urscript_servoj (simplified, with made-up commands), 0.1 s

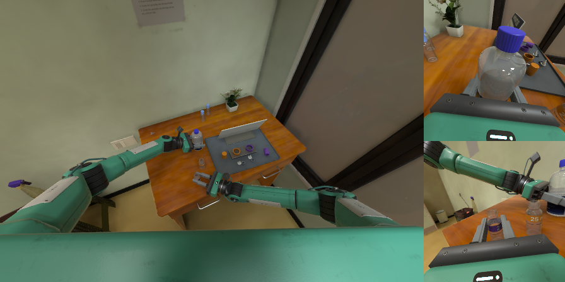R joints 32 27 -90 82 -141 -30 -1, 468 68 52, 37 93 2, 93 -37 0, 30. L joints 47 25 -78 55 154 -32 71, 700 53 48, 35 -86 -36, -93 -37 -2, 60. Torso joints 726. Base. Head -1 52. Camera 129 -2 777, 62 -1 -79, -2 -100 0
right: servoj([0.5651, 0.4741, -1.5687, 1.4266, -2.4614, -0.5262, -0.0177])
right: rq_move(185)
left: servoj([0.8207, 0.4285, -1.3597, 0.9620, 2.6815, -0.5560, 1.2452])
left: rq_move(116)
set_torso([0.726])
set_base([0.000, 0.000, 0.0000])
set_head([-0.0187, 0.9033])

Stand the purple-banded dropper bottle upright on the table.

right: servoj([0.5590, 0.4793, -1.5630, 1.4367, -2.4545, -0.5008, -0.0272])
right: rq_move(196)
left: servoj([0.8231, 0.4312, -1.3619, 0.9670, 2.6809, -0.5536, 1.2490])
left: rq_move(127)
set_base([0.000, 0.000, -0.0005])
